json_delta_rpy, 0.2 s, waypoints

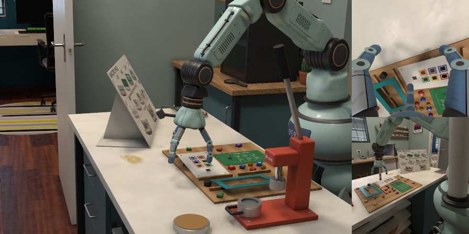R 575 185 64, 13 4 -99, -77 -63 -13, 134, tips 0 -76 147, 64 37 147, -64 37 147. Base. Camera 1094 1587 590, -32 -91 -26, -95 32 2

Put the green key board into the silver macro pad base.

{"arm": {"position": {"x": -72.9, "y": -28.0, "z": 10.0}, "rotation": {"roll": -2.8, "pitch": 3.0, "yaw": 26.2}, "grip": 0.73, "thumb": {"thumb_x": 0.0, "thumb_y": 12.0, "thumb_z": 0.1}, "index": {"index_x": -14.9, "index_y": -8.4, "index_z": -0.1}, "middle": {"middle_x": 15.5, "middle_y": -8.2, "middle_z": -0.1}}, "base": {"forward": -0.3, "left": 0.1, "turn_left": 0.0}}
